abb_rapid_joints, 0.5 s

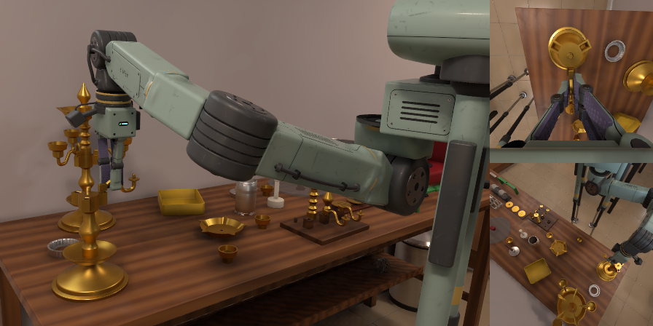R joints -74 105 75 95 73 101 -95, 693 204 204, 4 -2 -100, 94 -34 5, 7. Torso joints 597. Base. Camera 42 813 467, 49 -84 -24, -85 -52 6
MoveAbsJ [-74.2,105.1,75.0,95.0,73.2,100.5,-94.8], vmax, fine, tool0;
g_MoveTo 6.6;
Set_torso [597.2];
Set_base [0.0,0.0,0.0];

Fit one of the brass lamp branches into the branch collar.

MoveAbsJ [-74.3,104.9,75.1,95.2,73.5,100.3,-94.9], vmax, fine, tool0;
g_MoveTo 21.8;
Set_base [-0.1,0.0,0.0];
